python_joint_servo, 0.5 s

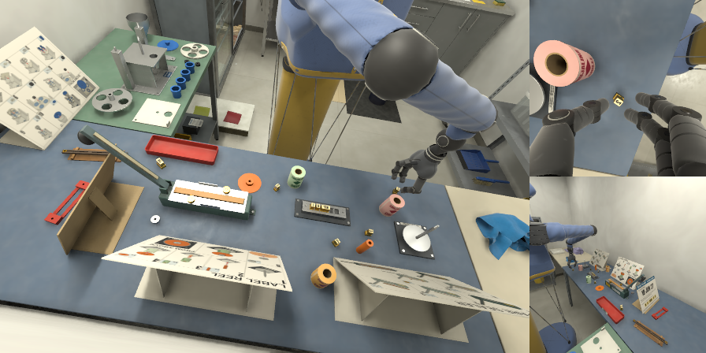R joints 92 -9 -114 98 -66 -1 18, 545 269 73, 0 0 -100, -100 1 0, 34, tips 0 -26 177, 15 39 178, -15 22 178. Torso joints 845. Base. Camera 1024 -411 825, -56 13 -82, 7 99 11
arm.servo_j([1.612, -0.160, -1.984, 1.717, -1.155, -0.025, 0.306])
arm.gripper.move(0.034)
arm.move_thumb(0.000, -0.026, 0.177)
arm.move_index(0.015, 0.039, 0.178)
arm.move_middle(-0.015, 0.022, 0.178)
torso.move(0.845)
base.move(0.000, 0.000, 0.000)

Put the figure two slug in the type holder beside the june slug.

arm.servo_j([1.589, -0.164, -1.994, 1.704, -1.151, -0.043, 0.333])
